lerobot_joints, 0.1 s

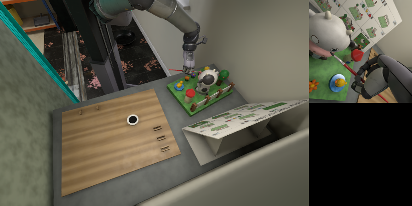R joints 126 33 30 104 91 72 -49, 480 -230 155, -11 9 -99, 25 -96 -11, 0, tips 15 30 90, 16 44 92, 5 38 54, -8 36 48. Torso joints 826. Base. Camera 411 -794 702, -9 53 -84, 98 19 1
{"j1.pos": 125.9, "j2.pos": 33.4, "j3.pos": 30.2, "j4.pos": 104.4, "j5.pos": 91.1, "j6.pos": 71.9, "j7.pos": -48.7, "grip.pos": 0, "thumb_x.pos": 15.3, "thumb_y.pos": 29.9, "thumb_z.pos": 90.2, "index_x.pos": 16.3, "index_y.pos": 43.9, "index_z.pos": 91.7, "middle_x.pos": 5.4, "middle_y.pos": 37.7, "middle_z.pos": 54.2, "ring_x.pos": -8.2, "ring_y.pos": 35.9, "ring_z.pos": 47.8, "t1.pos": 825.9, "forward.pos": 0.0, "left.pos": 0.0, "turn_left.pos": 0.0}

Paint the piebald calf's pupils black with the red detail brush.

{"j1.pos": 125.9, "j2.pos": 34.8, "j3.pos": 29.0, "j4.pos": 103.5, "j5.pos": 90.2, "j6.pos": 71.1, "j7.pos": -50.4, "grip.pos": 0, "thumb_x.pos": 15.9, "thumb_y.pos": 33.8, "thumb_z.pos": 88.3, "index_x.pos": 16.7, "index_y.pos": 39.7, "index_z.pos": 89.1, "middle_x.pos": 5.5, "middle_y.pos": 37.7, "middle_z.pos": 54.1, "ring_x.pos": -8.2, "ring_y.pos": 35.9, "ring_z.pos": 47.7, "t1.pos": 825.9, "forward.pos": 0.2, "left.pos": 0.1, "turn_left.pos": 0.0}
